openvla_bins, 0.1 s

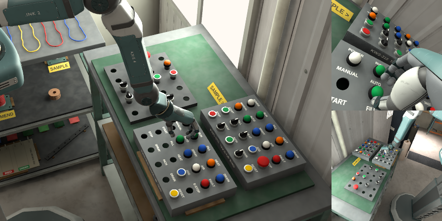R 50 77 1565, -2 69 72, 100 -3 6, 34, tips 16 21 124, 21 71 125, 4 71 125. Camera 1276, 2 -69 -72

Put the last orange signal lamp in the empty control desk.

128 113 121 128 126 126 106 128 128 128 128 128 128 128 128 128
